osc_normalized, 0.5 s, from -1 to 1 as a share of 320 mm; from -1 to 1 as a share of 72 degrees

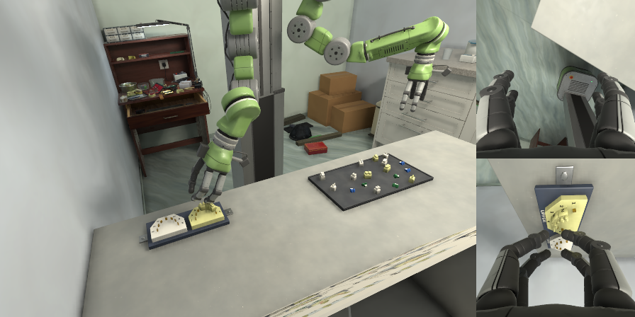R 314 -531 81, -14 -50 -85, 97 -24 -2, 18, tips 18 -17 146, 18 17 146, -18 16 146, -18 -16 146. L 399 380 122, 0 0 -100, 23 -97 0, 126, tips 18 74 147, 18 -74 147, -18 -74 147, -18 74 147. Base. Camera 843 -742 504, -73 47 -50, 57 81 -7

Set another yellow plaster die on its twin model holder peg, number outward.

[0.174, 0.353, 0.039, 0.107, -0.025, 0.117, 0.71, 0.000, 0.000, 0.000, 0.000, 0.000, 0.000, 0.000, 0.000, 0.000, 0.000, 0.000, 0.000, 0.000, 0.001, 0.000, 0.000, 0.000, 0.000, -1.00, 0.000, 0.000, 0.000, 0.000, 0.000, 0.000, 0.000, 0.000, 0.000, 0.000, 0.000, 0.000, 0.000, 0.000, 0.000]
